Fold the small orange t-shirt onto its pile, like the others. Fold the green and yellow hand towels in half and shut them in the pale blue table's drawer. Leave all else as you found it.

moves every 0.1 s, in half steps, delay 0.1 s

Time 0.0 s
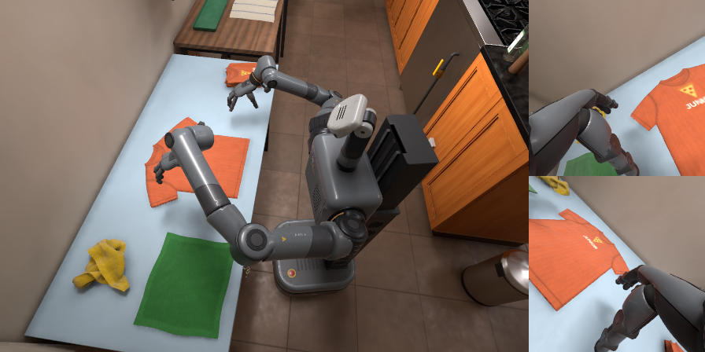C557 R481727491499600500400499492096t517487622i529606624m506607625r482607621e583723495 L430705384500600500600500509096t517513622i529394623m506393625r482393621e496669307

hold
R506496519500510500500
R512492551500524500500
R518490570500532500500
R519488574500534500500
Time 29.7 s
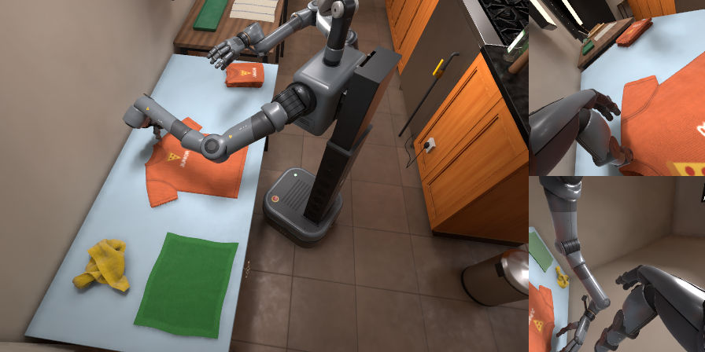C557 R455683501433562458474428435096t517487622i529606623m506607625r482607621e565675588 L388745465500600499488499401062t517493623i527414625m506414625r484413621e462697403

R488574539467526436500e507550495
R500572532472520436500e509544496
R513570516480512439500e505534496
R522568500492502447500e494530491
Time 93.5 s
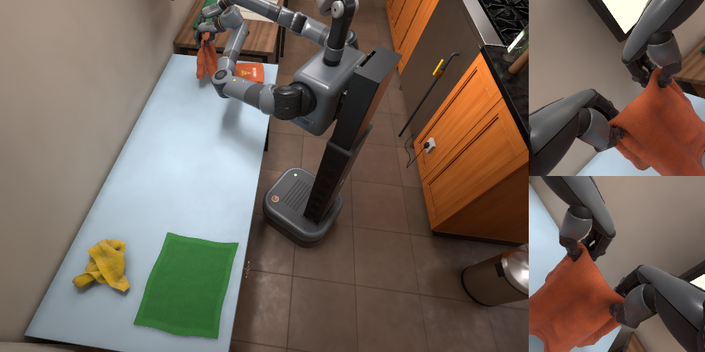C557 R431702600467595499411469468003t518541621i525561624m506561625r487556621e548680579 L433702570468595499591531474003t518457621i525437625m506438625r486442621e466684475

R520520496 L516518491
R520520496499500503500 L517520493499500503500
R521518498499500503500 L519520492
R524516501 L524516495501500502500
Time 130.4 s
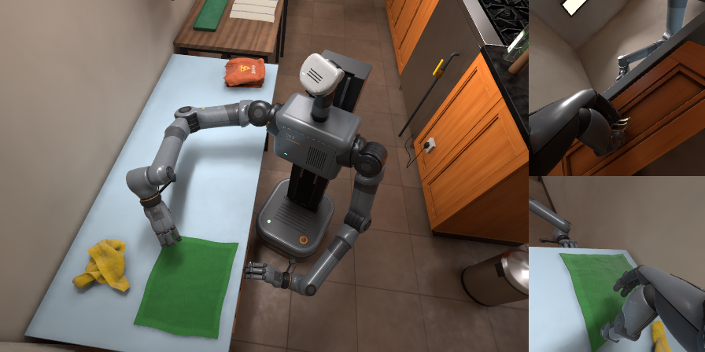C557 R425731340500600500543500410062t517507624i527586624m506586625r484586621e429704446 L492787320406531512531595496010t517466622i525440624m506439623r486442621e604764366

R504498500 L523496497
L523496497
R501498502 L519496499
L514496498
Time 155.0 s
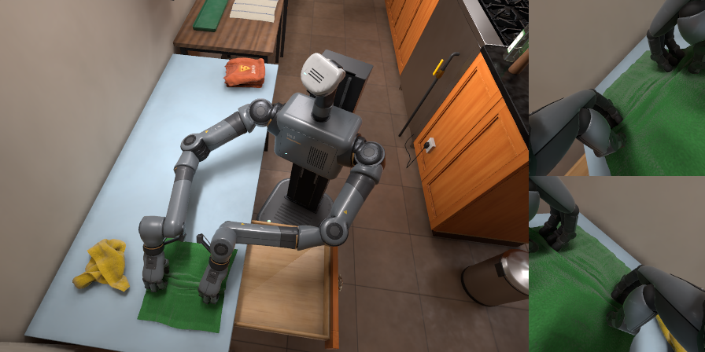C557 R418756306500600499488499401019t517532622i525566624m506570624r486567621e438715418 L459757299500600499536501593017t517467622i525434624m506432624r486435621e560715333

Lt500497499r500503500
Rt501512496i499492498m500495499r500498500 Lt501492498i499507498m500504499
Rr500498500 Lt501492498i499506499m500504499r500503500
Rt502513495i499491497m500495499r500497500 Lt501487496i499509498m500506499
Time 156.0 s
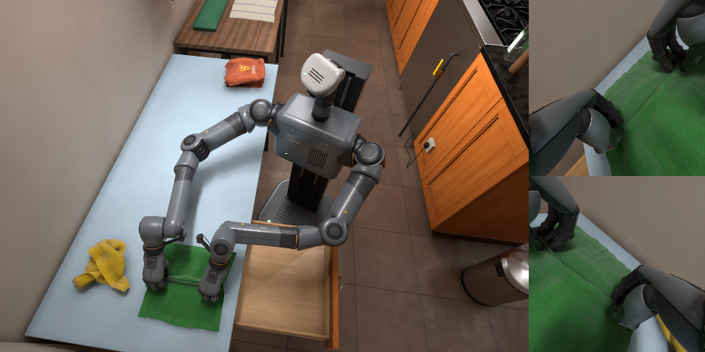C557 R418756306500600499488499401004t518542620i525562624m506563623r486560621e438715418 L459757299499600499536501593003t518458620i525440624m506438623r486442621e560715333

Lt502484493m500507498
Rt502517493r500499500 Lr500501500
Rm500494498 Li499514495r500502500
Rr500499500 Lt502483493m500507498
hold
Ri499485496
Ri499485495 Lt502482492i499515495m500508497r500501500
Rt502518492r500499500
R497502499i499485495m500493498 L502502499
R498494501 L502494499
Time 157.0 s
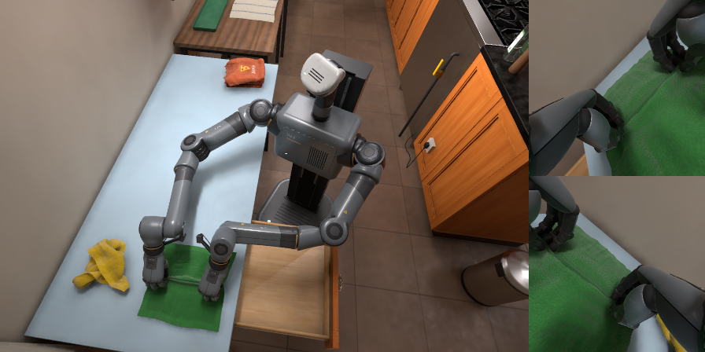C557 R418756306500600499488499401003t518542621i525561624m506562624r486557621e438715418 L459757299499600499536501593002t518458621i525440624m506440624r487445621e560715333

R498486501r500499500 L502488499i499515494r500501499
R498480501i499485494 L502482499t502481492
R498478501t502520491m500493497r500499500 L502480499r500501500
R498480501i499485494 L500480500
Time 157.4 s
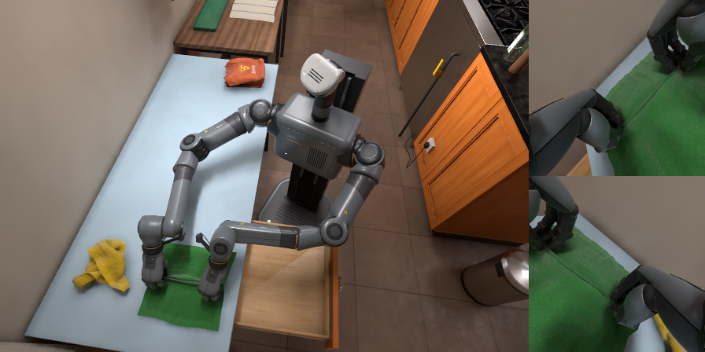C557 R418753306500600500488500401003t517541621i525560625m506561624r487556621e437714418 L460754299500600499536501593002t518458621i525440624m506440624r487446621e560714333

R498476501 L500476500i499516494m500508497
R500468500 L502468499
R500460500 L502460499
R500458500 L502460499t502481491r500501500
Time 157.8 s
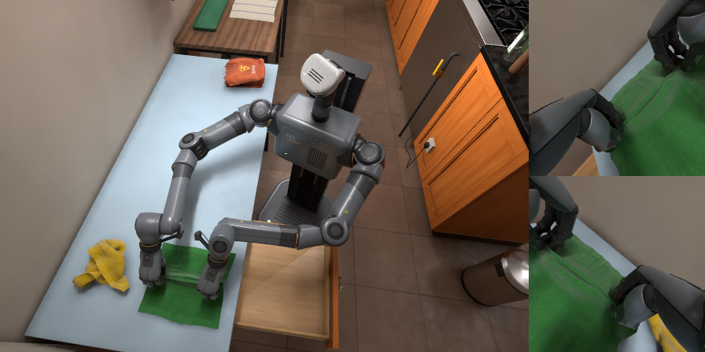C557 R418747306500600500488500401003t517541621i525560625m506561624r487556621e437711418 L460748299500600500536501593002t518458621i525440625m506440625r487446621e559711332

R500460500 L502460499i499517494m500508496
R497460499 L502460499
R497458499 L503460501
R500458500 L503460501t502480491
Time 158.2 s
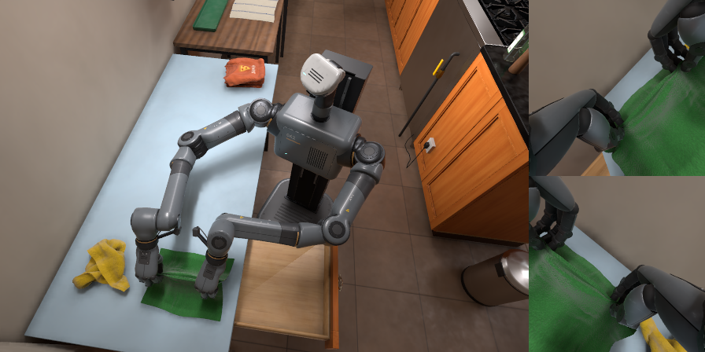C557 R418739306500600500488500401003t517541621i525560625m506561624r487556621e437708417 L460739299500600500536500593001t518458621i525440625m506441624r487447621e559708332

R498458501 L502458499e497476497
R498460501 L502460499m500509496e498474496
R498460501 L502460499
R497458499 L502460499
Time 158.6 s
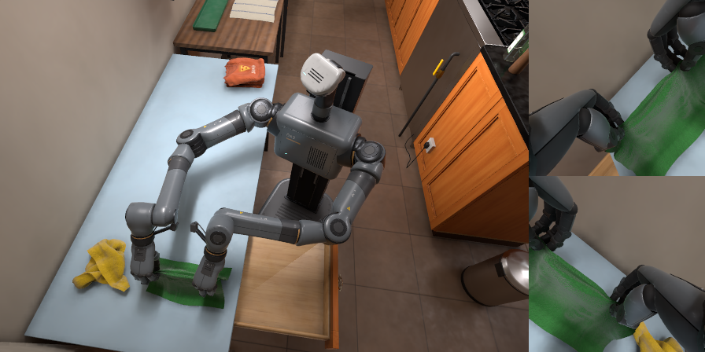C557 R418730306500600500488500401003t517541621i525560625m506561624r487556621e436704415 L460730299500600499536501593001t518458621i525440625m506441624r487447621e558703331

R497458499 L502460499
R498458501 L502460499
R498460501 L502460499
R496458502 L502460499
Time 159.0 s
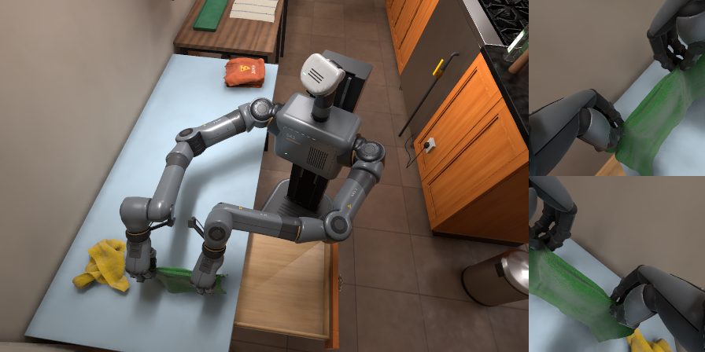C557 R418720306500600500488500401003t517542621i525560625m506561624r487556621e437700414 L460720299500600500536501593001t518458621i525440625m506441624r487447621e557698332

R498468501 L502470499
R498484501 L502484499
hold
hold
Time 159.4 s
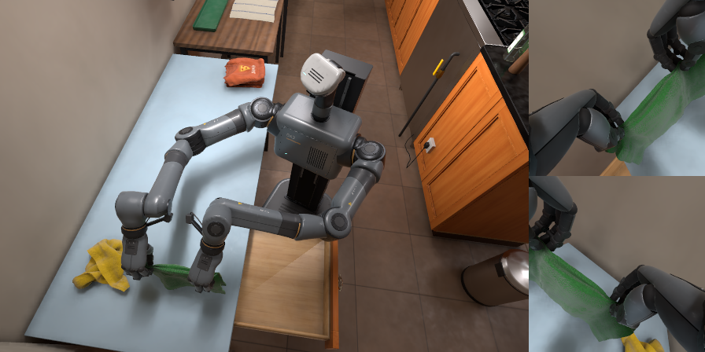C557 R418716306500600500488500401003t517542621i525560625m506561624r487556621e437698413 L460716299500600500536500593001t518458621i525440625m506441624r487447621e556696332

L502502499
hold
hold
hold
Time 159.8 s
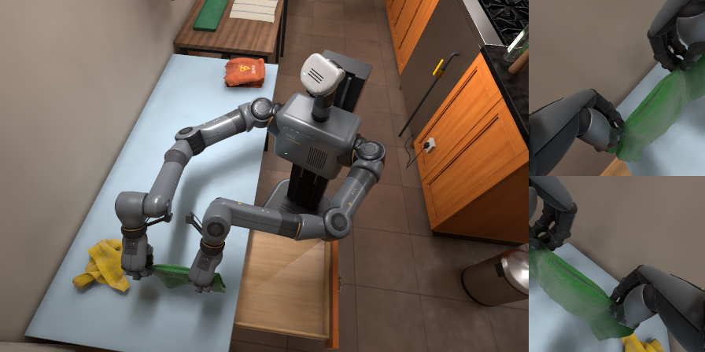C557 R418716306500600500488500401003t517542621i525560625m506561624r487556621e437698413 L460716299500600500536500593001t518458621i525440625m506441624r487447621e556696332

hold
hold
hold
hold
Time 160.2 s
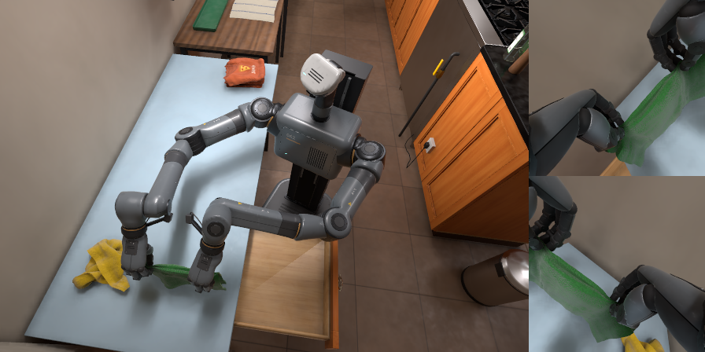C557 R418716306500600500488500401003t517542621i525560625m506561624r487556621e437698413 L460716299500600500536500593001t518458621i525440625m506441624r487447621e556696332

hold
hold
hold
hold
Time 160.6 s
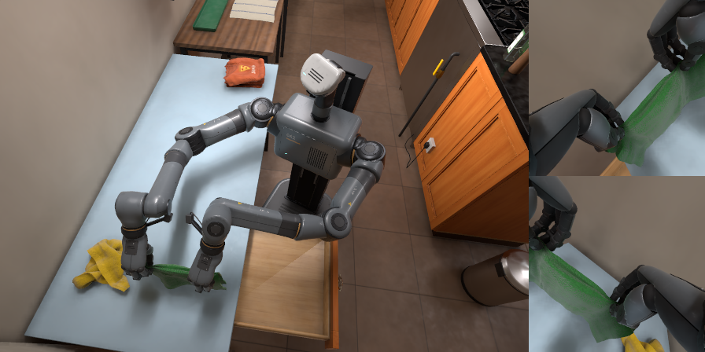C557 R418716306500600500488500401003t517542621i525560625m506561624r487556621e437698413 L460716299500600500536500593001t518458621i525440625m506441624r487447621e556696332

hold
hold
hold
hold
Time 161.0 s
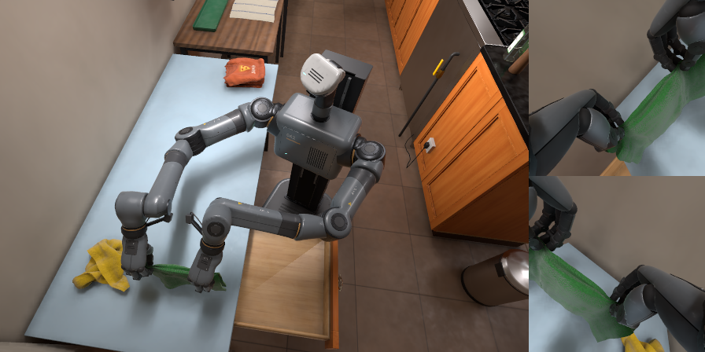C557 R418716306500600500488500401003t517542621i525560625m506561624r487556621e437698413 L460716299500600500536500593001t518458621i525440625m506441624r487447621e556696332

hold
hold
hold
hold
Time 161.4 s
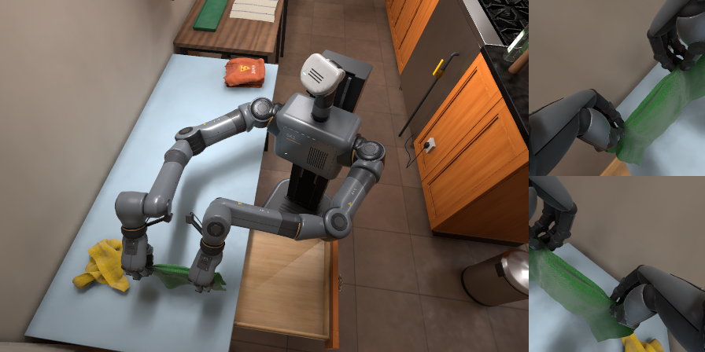C557 R418716306500600500488500401003t517542621i525560625m506561624r487556621e437698413 L460716299500600500536500593001t518458621i525440625m506441624r487447621e556696332

hold
R524500495e499496503 L530502494
R552502490 L558502487
R566500488 L569502485
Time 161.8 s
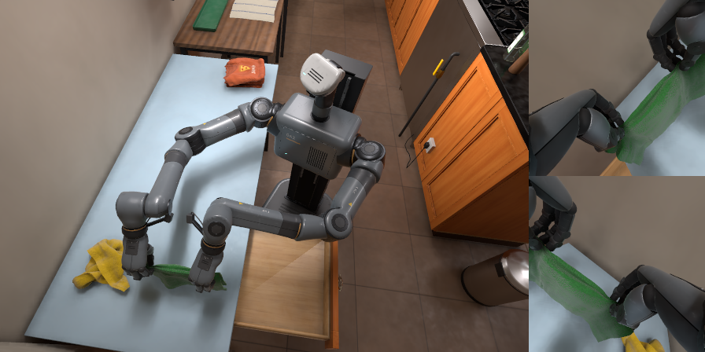C557 R421716305500600500488500401003t517542621i525561625m506561624r487556621e437698413 L463716298500600499536501593001t518458621i525440625m506441624r487447621e561698329

R566500488 L569502485
R564502487 L568504486e559516476
R562504488 L566504488e565510478
R564502487 L568502487
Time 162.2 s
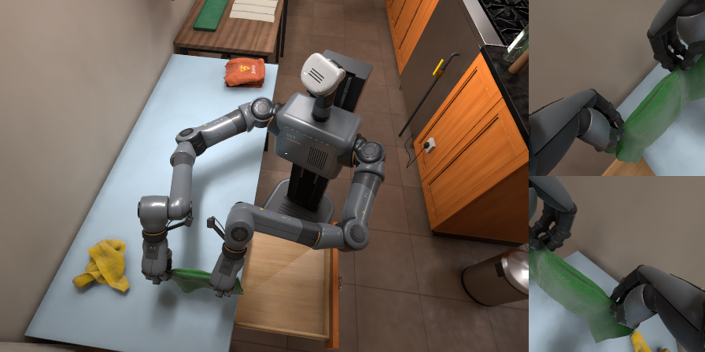C557 R436716302500600500488500401003t517542621i525560625m506561624r487556621e438700411 L478717295499600499536501593001t518458621i525440625m506441624r487447621e575702323

R566502486 L568502486
R566502488 L568504487
R565502489 L568504487
R564502487 L568502486
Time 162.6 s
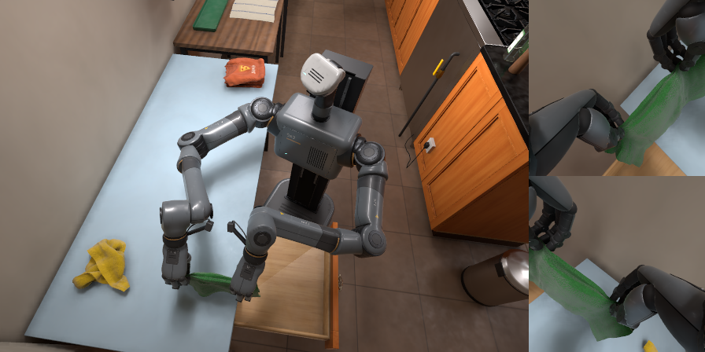C557 R450716299500600500488500401003t517542621i525560625m506561624r487556621e441701407 L492717292499600499536501593001t518458621i525440625m506441624r487447621e588705321

R564500487 L568502486
R564500487e513492480 L568502487
R564502487e515494479 L568502487
R565502489 L566502488
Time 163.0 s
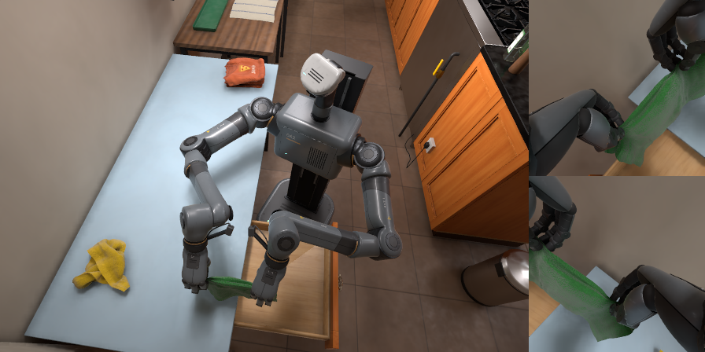C557 R464717296500600500488500401003t517542621i525560625m506561624r487556621e444700402 L506717289499600499536501593001t518458621i525440625m506441624r487447621e601707321

R565502489 L566502486
R564502487 L568502486
R562502488 L566502486
R551506488 L556508488502500499500
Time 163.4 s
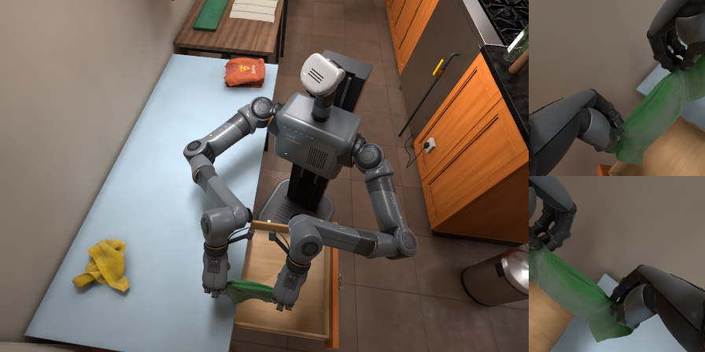C557 R478717294500600500488500401003t517542621i525560625m506561624r487556621e449701397 L520718286499600499536501593001t518458621i525440625m506441624r487447621e613709323

R540512488 L543514489
R535518490 L537518489e539498512
R535518490 L536516488
R534516488 L539516489
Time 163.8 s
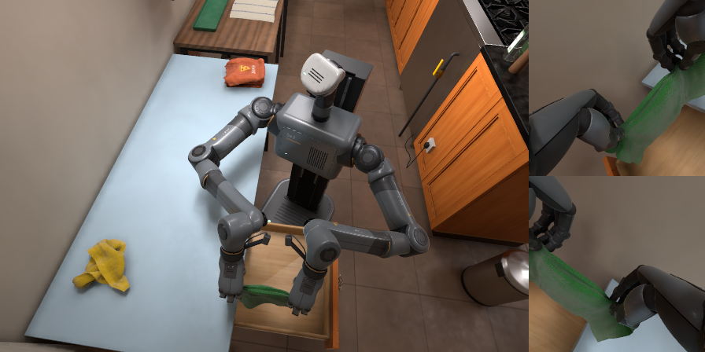C557 R487720291500600500488500401003t517542621i525560625m506561624r487556621e453702393 L529720284499600500536500593001t518458621i525440625m506441624r487447621e622709326

R536516488 L539518489
R537516489 L539518489
R535516490 L539516489
R534516488 L539516489
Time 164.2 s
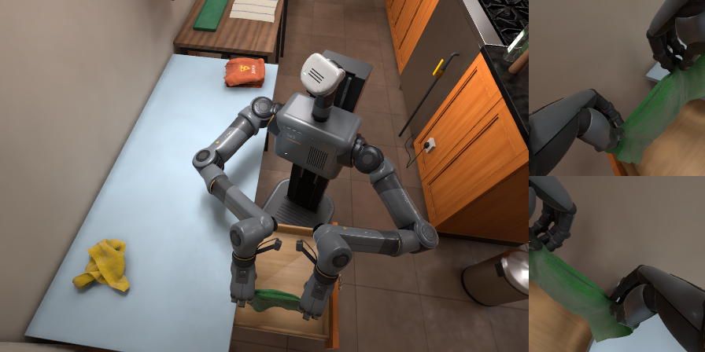C557 R495723289500600500488500401003t517542621i525560625m506561624r487556621e457703390 L537724281499600500536500593001t518458621i525440625m506441624r487447621e629710329

R532518489 L534518488
R520526490498500501500 L521528489497500499500
R505536491496500502500e501512502 L507538491496500500500
R497542493494500500500 L501542491494500500500
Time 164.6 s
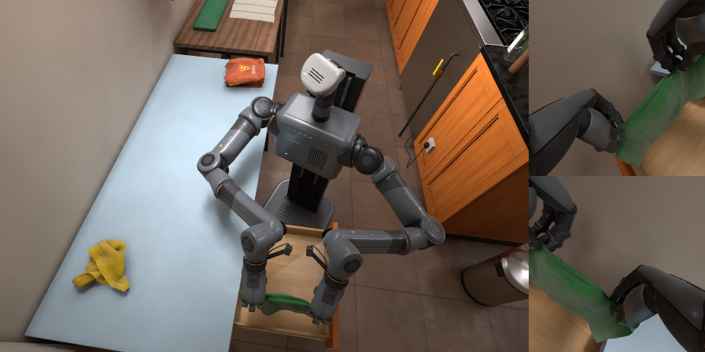C557 R501728286500600499488499401003t517542621i525560625m506561624r487556621e460705388 L543729279500600499536501593001t518458621i525440625m506441624r487447621e634711332

R495542493494500500500 L499542492494500500500
R497542493494500500500 L501540491494500500500
R499542492494500500500i499484494 L501542491494500500500
R499542492494500500500 L501542491494500500500
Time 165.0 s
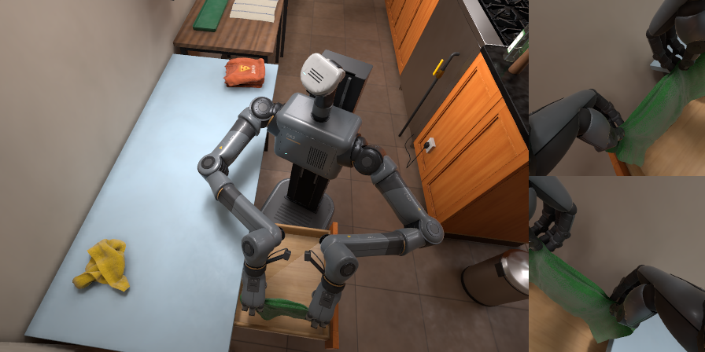C557 R501737284499600494488494401003t517542621i525561625m506561624r487556621e459710389 L543737277499600494536506593001t518458621i525440625m506441625r487447621e635715334

R497542493494500500500 L501542491494500500500
R497542493494500500500 L499542492494500500500
R497540493494502500500 L501542493494498500500
R497542493494502500500 L501542493494498500500
